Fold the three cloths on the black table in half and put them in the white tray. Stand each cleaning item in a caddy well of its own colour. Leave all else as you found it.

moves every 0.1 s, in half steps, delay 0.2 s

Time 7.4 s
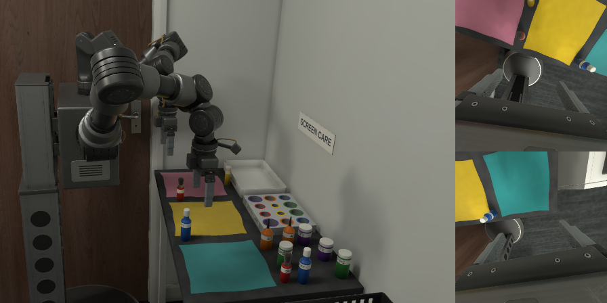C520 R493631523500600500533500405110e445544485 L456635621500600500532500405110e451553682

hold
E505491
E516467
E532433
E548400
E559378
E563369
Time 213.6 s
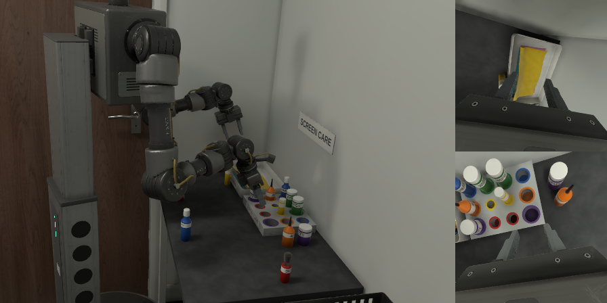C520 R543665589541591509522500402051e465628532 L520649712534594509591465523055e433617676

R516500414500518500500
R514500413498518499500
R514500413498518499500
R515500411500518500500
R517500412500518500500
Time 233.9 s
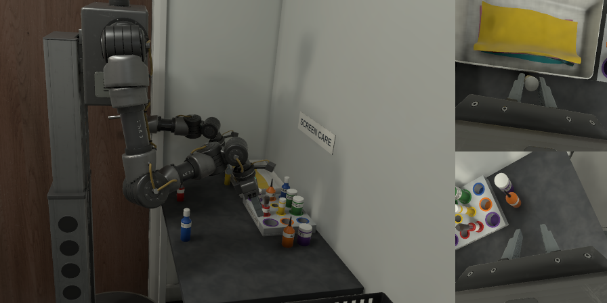C520 R539659558542591500502499400038e455627520 L517681686542591507517500401027e417629677

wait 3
L500492500
L500482500
L500474500
L501468498
L501462498
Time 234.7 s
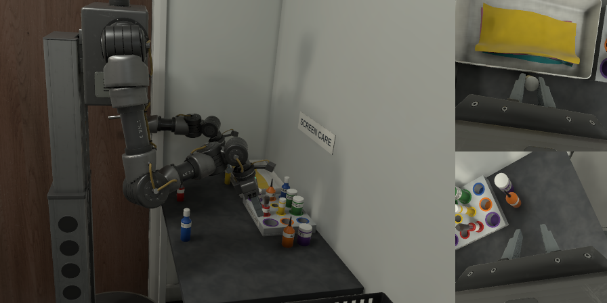C520 R539659558542591500502499400038e455627520 L517679686542591507517500401024e417629676

L500454500
L499448502
L500442500
L503440497
L506440494
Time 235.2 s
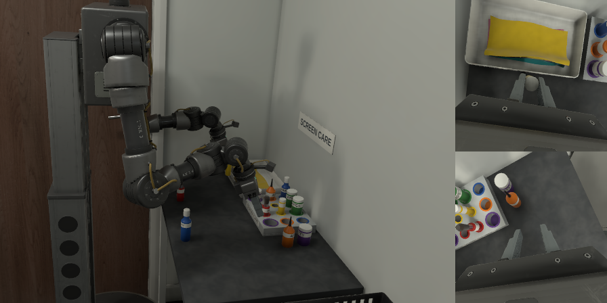C520 R539659558542591500502499400038e455627520 L517668686542591507517500401024e419630669

L513444485500502500500
L520450477500504500500
L527462466
L534472458500504500500
L540484450500506500500
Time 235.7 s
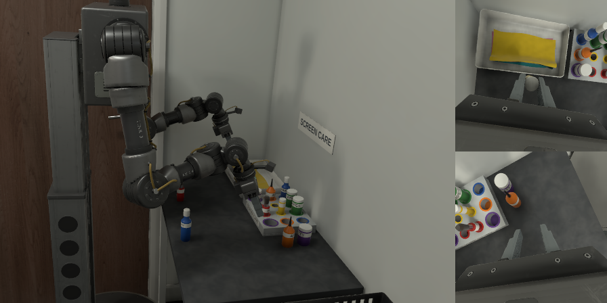C520 R539659558542591500502499400038e455627520 L519652683542590506515500401024e427629659

L547492443500506500500
L550498440500506500500
L550500438498508499500
L551500436498508499500
L550500438500506500500
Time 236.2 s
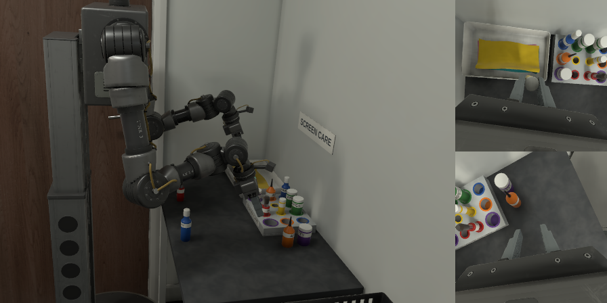C520 R539659558542591500502499400038e455627520 L530648669542591505511501401024e436627665

L550500438500506500500
L550500438498508499500
L551500436498508499500
L548500437500506500500
L548498439500506500500
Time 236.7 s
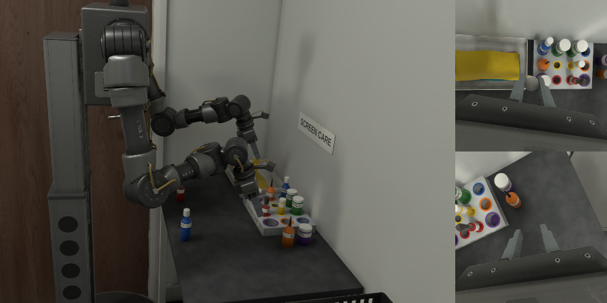C520 R539659558542591500502499400038e455627520 L544648652542591502504500400024e450622667

L547500441498506499500
L541500448498506499500
L537502453501506498500
L533510460501504498500
L524520468498504499500e529478494
